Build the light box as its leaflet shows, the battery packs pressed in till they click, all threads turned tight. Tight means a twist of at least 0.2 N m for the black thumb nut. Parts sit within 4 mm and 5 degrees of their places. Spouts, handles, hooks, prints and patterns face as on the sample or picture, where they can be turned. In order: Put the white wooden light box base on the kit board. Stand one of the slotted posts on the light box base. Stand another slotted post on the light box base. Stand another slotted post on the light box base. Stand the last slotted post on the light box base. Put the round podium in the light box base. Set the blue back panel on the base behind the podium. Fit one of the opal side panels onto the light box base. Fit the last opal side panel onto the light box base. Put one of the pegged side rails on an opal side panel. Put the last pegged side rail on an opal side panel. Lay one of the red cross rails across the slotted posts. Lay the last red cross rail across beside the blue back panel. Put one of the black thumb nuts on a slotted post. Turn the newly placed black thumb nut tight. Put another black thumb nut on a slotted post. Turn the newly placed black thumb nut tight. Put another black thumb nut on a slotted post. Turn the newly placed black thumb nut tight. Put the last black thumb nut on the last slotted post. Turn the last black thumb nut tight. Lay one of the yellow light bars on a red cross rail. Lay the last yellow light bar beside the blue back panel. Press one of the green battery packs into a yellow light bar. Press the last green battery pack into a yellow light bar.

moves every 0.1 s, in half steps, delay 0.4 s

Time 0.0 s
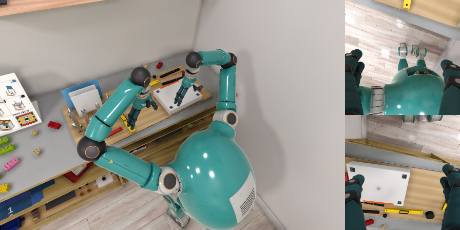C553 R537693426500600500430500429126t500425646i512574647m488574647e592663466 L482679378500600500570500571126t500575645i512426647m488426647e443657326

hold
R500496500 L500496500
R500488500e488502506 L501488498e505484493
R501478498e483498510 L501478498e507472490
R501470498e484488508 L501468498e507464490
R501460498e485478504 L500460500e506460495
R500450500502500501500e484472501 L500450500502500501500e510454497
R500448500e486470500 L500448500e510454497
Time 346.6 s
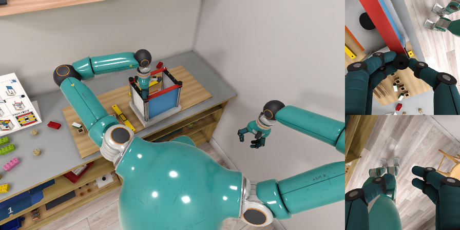C553 R601686354501600502592500462031t500475645i512523647m488523647e633600291 L481686416500600500495500400016t500516645i512482646m488485645e412634387

L499502502500558500500
Lt500484493i500515495m500509497
L500502500t500482492i500516494m500511496
hold
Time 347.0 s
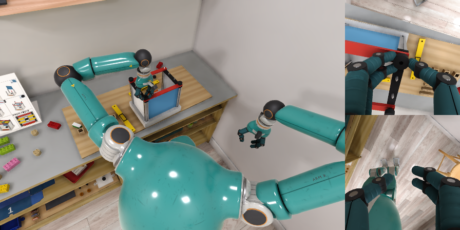C553 R601686354500600503593501462031t500475645i512523647m488523647e633599290 L481686416500600500421500439016t500516645i512482646m488485645e413635387

Lt500489496i500510497m500506498
L500502500500496500500t500498500i500502500m500501500
L500502500500484500500t500501500i500499500m500499500
L500500500500466500500t500502500i500497500m500497500
L500498500499442502500t500503500i500496500m500496500
L501492498499410502500t500503500i500496500m500496500e503488499
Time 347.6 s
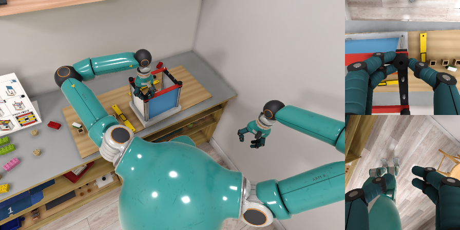C553 R601686354501600502593500462031t500475645i512523647m488523647e633599291 L481686416500600500412500453016t500516645i512482646m488485646e413635387

L503488499500390500500t500503499i500498500e502484496
L503488499500382500500m500498500e500484496
L501492498500380500500t500502500m500498500
L502496501500380500500t500502501
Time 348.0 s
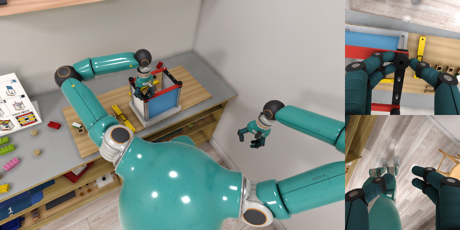C553 R601686354501600502593500462031t500475645i512523647m488523647e633599291 L481686416499600500426500433022t500520645i512479646m488482646e413635388

L502498501500382500500t500502501m500498501
L502500501499382502500i500499500
L502500501499382502500
L502498501500382500500e502486496
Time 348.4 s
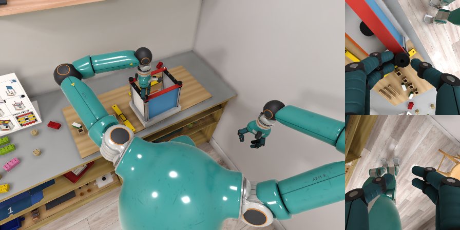C553 R601686354500600502592500462031t500475645i512523647m488523647e633599291 L481684416499600500500500400027t500522645i512477646m488479646e413632387

L502498501500380500500
L500498500500380500500
L499500502499382502500
L499500502499382502500
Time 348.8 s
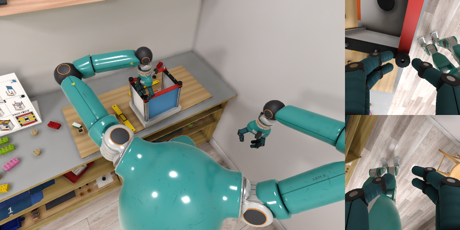C553 R601686354501600503593500462031t500475645i512523647m488523647e633599290 L482684416499600499577500436030t500524645i512477646m488477647e414632387

L499500502499380502500
L499500502500380500500e500490496
L499498502500382500500
L500498500499382502500
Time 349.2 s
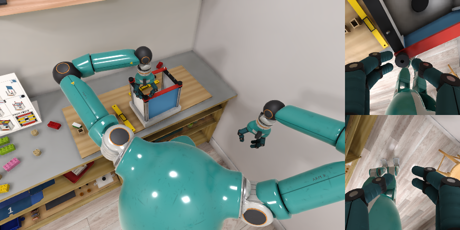C553 R601686354501600503593500462031t500475645i512523647m488523647e633599290 L482683416500600499598500517030t500524645i512476646m488477647e414630387

L498500499499380502500
L497500501499380502500
L497500501499382502500e500490496
L498502499499382502500
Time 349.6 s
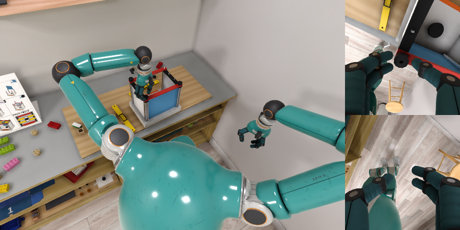C553 R601686354501600503593500462031t500475645i512523647m488523647e633599290 L482683417501600500550500587030t500524645i512476646m488477647e413628386

L499506497502380501500
L499510497500380500500
L498508499499382502500
L498506499499382502500e501492498
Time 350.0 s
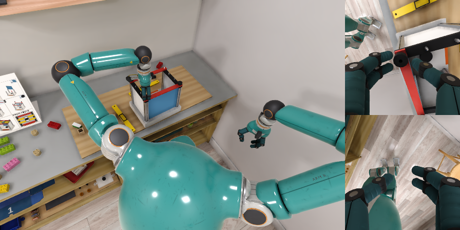C553 R601686354501600502593500462031t500475645i512523647m488523647e633599291 L481683417500600499466501594030t500524645i512476647m488477647e414627386

L501504498500400500500
L501502498500444500500
L500500500500482500500
hold
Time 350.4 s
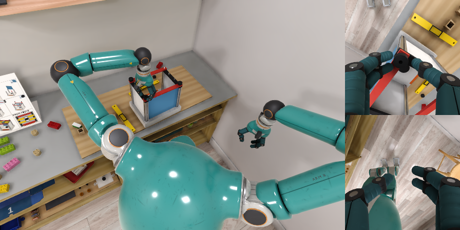C553 R601686354501600502593500462031t500475645i512523647m488523647e633599291 L481684416500600500406500534030t500524645i512476647m488477647e413627385

hold
L500500500500502500500t500495500i500505500m500506500
L501502498500506500500
L501502498500510500500t500495500m500506500
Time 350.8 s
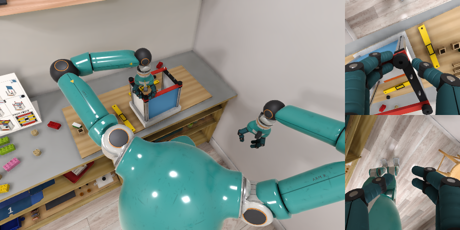C553 R601686354501600503592500462031t500475645i512523647m488523647e633599290 L481685416500600500401500488030t500524645i512476646m488477647e413626385

L500500500500520500500t500496500i500505500m500501500
L499500502500556500500t500496499i500503499m500504499
L501500503500592500500t500490496i500507498m500509497
L501500503501608498500t500484493i500511496m500514495e502502501
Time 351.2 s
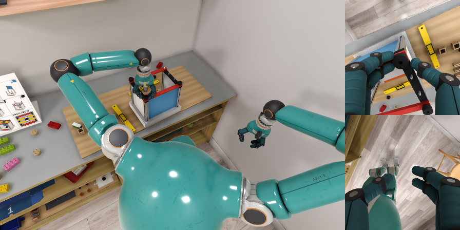C553 R601686354501600503593500462031t500475645i512523647m488523647e633599290 L481685416500600500401500489024t500521645i512479647m488480647e413626385

L501500503501612498500i500511496m500513495
L502500501501614498500t500484494i500512496m500514495
L502500501500614500500i500513496
L502500501500612500500t500484493i500513495
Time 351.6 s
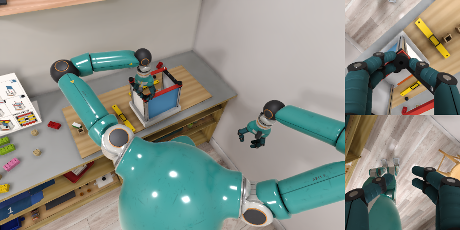C553 R601686354501600502593500462031t500475645i512523647m488523647e633599291 L481685416500600500404500528019t500518645i512482646m488483647e413627385

L502500501500614500500m500514494e501502503
L503500499501614498500t500483493
L503500499501614498500i500513495m500515494
L501500498501612498500t500483492
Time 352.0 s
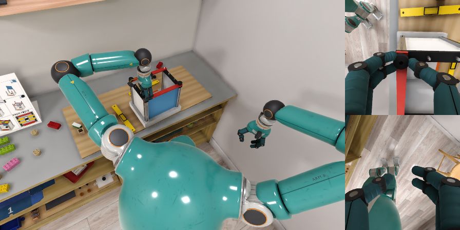C553 R601686354500600502593500462031t500475645i512523647m488523647e633599291 L481685417500600500456500590016t500517645i512483646m488484646e413628386

L500500500501612498500e500502500
L501500498502614501500
L501500498503614499500
L501500498501614498500
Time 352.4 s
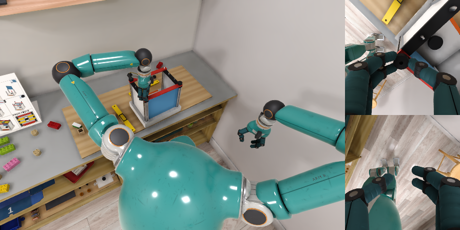C553 R601686354501600502592500462031t500475645i512523647m488523647e633599291 L482686417500600500537500593016t500517645i512483646m488484646e413629386

L500500500500614500500
L500500500500614500500e502498501
L501500498501612498500
L501500498501612498500
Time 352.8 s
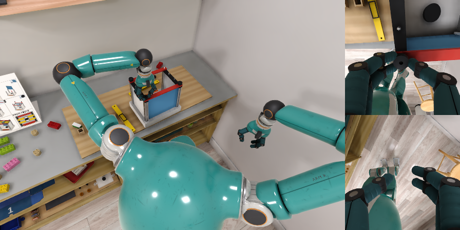C553 R601686354500600503593500462031t500475645i512523647m488523647e633599291 L482686416500600500593500536016t500517645i512483646m488484646e413630386

L498500499500614500500
L498500499500614500500
L498500499501614498500
L498500499501614498500
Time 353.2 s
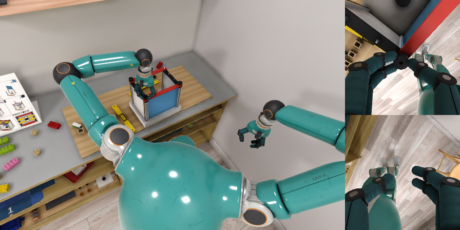C553 R601686354501600502593500462031t500475645i512523647m488523647e633599291 L482686416500600500593500464016t500517645i512483646m488484646e413631387

L498500499500612500500e500500500
L500500500500612500500
L499500502500614500500
L499500502500614500500
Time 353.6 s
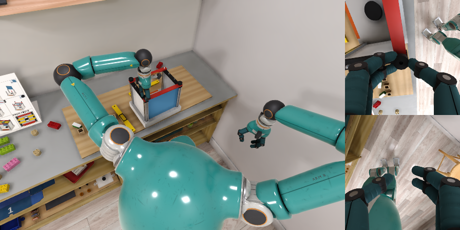C553 R601686354501600502593500462031t500475645i512523647m488523647e633599291 L482686416500600500527500404016t500517645i512483646m488484646e413633387

L499500502500606500500
L500500500500566500500
L500500500500526500500
hold
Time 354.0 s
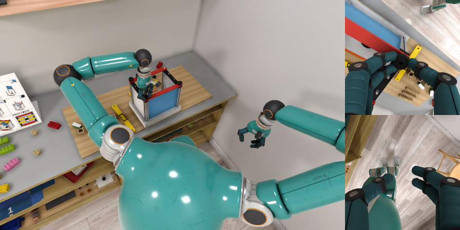C553 R601686354501600502592500462031t500475645i512523647m488523647e633599291 L481686416500600500447500415016t500517645i512483646m488484646e413634387

hold
hold
hold
hold
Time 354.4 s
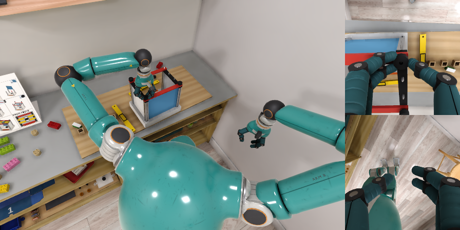C553 R601686354501600502593500462031t500475645i512523647m488523647e633599290 L481686416500600500412500452016t500517645i512483646m488484646e413635387

L499500497
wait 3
L501500498500496500500t500491497i500507498m500508498
L501498498500490500500t500501500i500501500m500501500
L501498498500474500500t500502500i500498500m500499500e501490498
L501496498498452499500t500502500i500497500m500498500
L501492498500420500500t500503500i500496500m500497500
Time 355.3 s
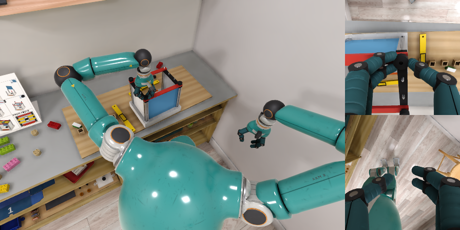C553 R601686354501600502593500462031t500475645i512523647m488523647e633599291 L481686416500600500413500451016t500517645i512483646m488484646e412635387

L500490500499396502500t500504500i500496500m500497499
L500490500499384502500t500503500
L503492499499382502500t500502500m500497500e503490499
L503494499500382500500t500502500i500499500e502486496
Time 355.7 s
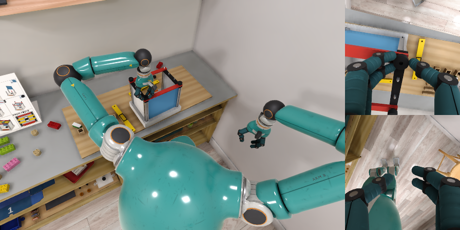C553 R601686354501600502592500462031t500475645i512523647m488523647e633599291 L481685416500600500429500430021t500519645i512481646m488481647e412634387

L504498502500382500500i500499500
L502502501499380502500m500499500
L502498501500382500500
L502500501500382500500
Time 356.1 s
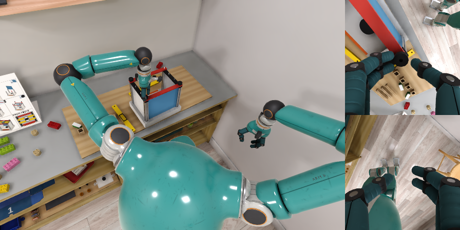C553 R601686354501600503593500462031t500475645i512523647m488523647e633599291 L482683415500600500505500400027t500523645i512478646m488478646e413632387

L501500503500380500500e502490496
L501500503499380502500
L501498503499382502500
L499504502497382501500
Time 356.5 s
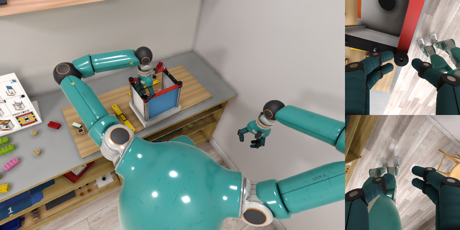C553 R601686354501600502592500462031t500475645i512523647m488523647e633599291 L482683416500600500579500439030t500524645i512477646m488477647e413631387

L499500502500382500500e500488496
L499498502500382500500
L499498502499382502500
L497500501499380502500
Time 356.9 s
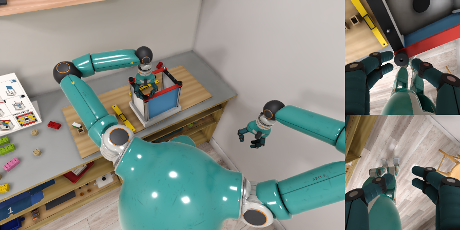C553 R601686354500600502593501462031t500475645i512523647m488523647e632599291 L482683416500600500599500511030t500524645i512477646m488477647e414630387

L497500501499380502500
L497500501499382502500
L498500499499382502500e500490496
L498502499500382500500
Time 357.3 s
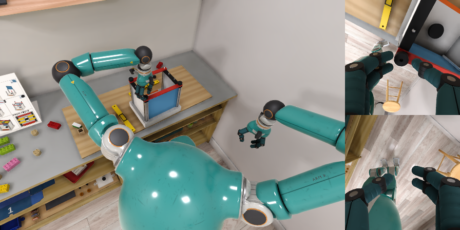C553 R601686354501600503593500462031t500475645i512523647m488523647e633599291 L482683416500600499546500589030t500524645i512477646m488477647e414628386

L498504499500382500500
L499510497499382502500
L499508497499380502500
L501508498499380502500e499492497
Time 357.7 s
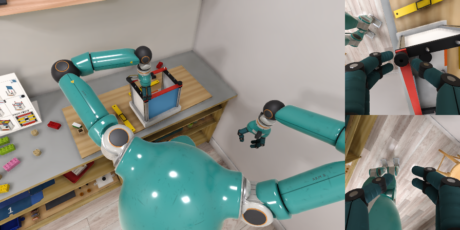C553 R601686354501600502593500462031t500475645i512523647m488523647e633599291 L481683417500600499472501596030t500524645i512477646m488477647e414627386

L498506499500390500500e500490496
L500504500500430500500
hold
L500500500500496500500
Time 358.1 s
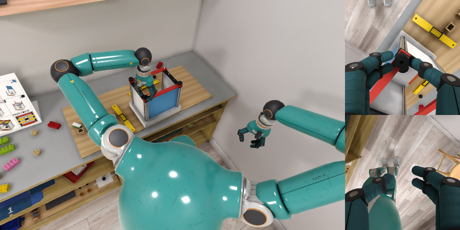C553 R601686354501600502593500462031t500475645i512523647m488523647e632599291 L481684416500600500405500530030t500524645i512477646m488477647e413626385

hold
Lt500497500i500503500m500504500
L500500500500502500500t500496500i500504500m500505500
L500502500500506500500i500504500m500505500
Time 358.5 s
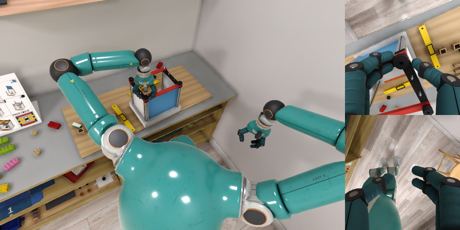C553 R601686354501600503593500462031t500475645i512523647m488523647e633599290 L481685416500600500401500488030t500524645i512477646m488477647e413625385

L499502502500510500500t500496500i500504500m500505500
L499500502500520500500t500499500i500501500m500501500
L499500502500556500500t500497499i500503499m500503499
L499500502500592500500t500491496i500508497m500507497
L500500500500608500500t500487495i500510496m500510496
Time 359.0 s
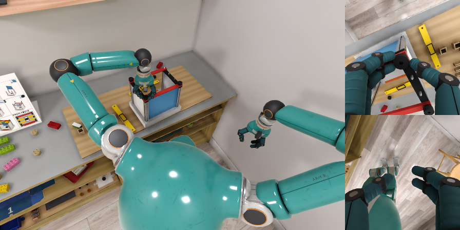C553 R601686354501600502593500462031t500475645i512523647m488523647e633599291 L481685416500600500400500491022t500520645i512480646m488481647e413625384

L502500501500612500500t500490496i500509497m500508497
L502500501501614498500t500489496i500509497m500509497e502500501
L502498501501614498500i500510497
L502498501500612500500t500489496
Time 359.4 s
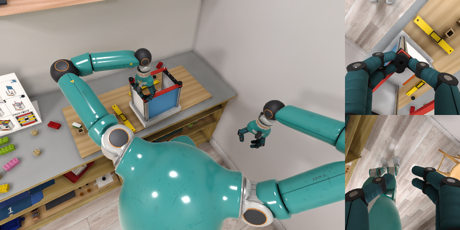C553 R601686354501600502593500462031t500475645i512523647m488523647e633599291 L481685416500600500404500529018t500518644i512482646m488484646e413626385

L502500501500612500500m500510497
L502500501501614498500
L501500498501614498500t500488496i500511497
L501500498500612500500t500487495e500498500
